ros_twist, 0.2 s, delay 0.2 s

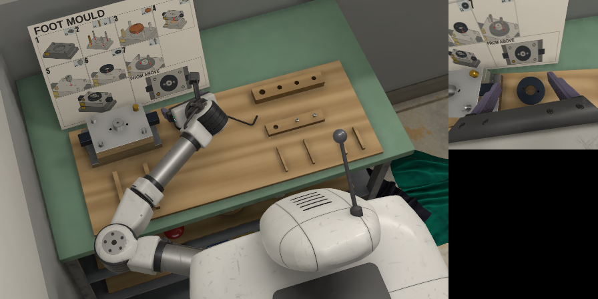R 792 71 99, 69 13 -71, 18 -98 1, 96. Base. Camera -196 278 1684, 46 -15 -88, -30 -95 1

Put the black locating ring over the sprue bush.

twist: {linear: {x: 0.001, y: -0.001, z: -0.051}, angular: {x: 0.00, y: 0.00, z: 0.00}}
gripper: {position: 0.096}
cmd_vel: {linear: {x: 0.000, y: 0.000}, angular: {z: 0.00}}
